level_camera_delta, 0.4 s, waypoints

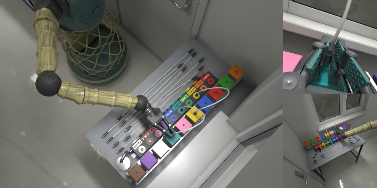R 120 1433 260, 70 -1 -72, -72 0 -70, 14. Base. Camera 1630, -2 95 32, 100 2 0

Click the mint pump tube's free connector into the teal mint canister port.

R500523500502500502486 B500500500
